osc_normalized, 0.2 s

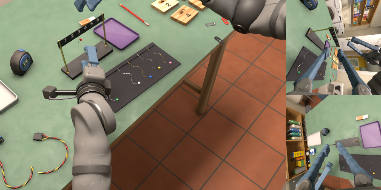R 742 -88 227, 46 39 -80, -3 -89 -45, 28. L 643 7 156, 74 -62 -26, -2 -41 91, 30. Camera 176 349 748, 38 -46 -80, -77 -64 1

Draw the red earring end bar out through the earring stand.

[-0.009, -0.003, 0.002, 0.000, 0.000, 0.000, 0.51, 0.000, 0.000, 0.000, 0.000, 0.000, 0.000, 0.52]
